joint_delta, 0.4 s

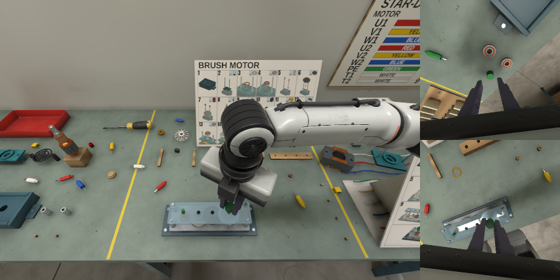R joints 81 24 -87 121 83 -94 127, 322 -48 102, 0 0 -100, -50 -87 0, 21. L joints 97 81 -120 56 83 -80 -67, 294 761 57, -27 26 -93, -71 -71 0, 38. Torso joints 383. Base. Head 0 48. Camera 149 0 530, 67 0 -74, 0 -100 0

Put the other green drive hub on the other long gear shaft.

R487502488498481510497479 L449488492485531548505500
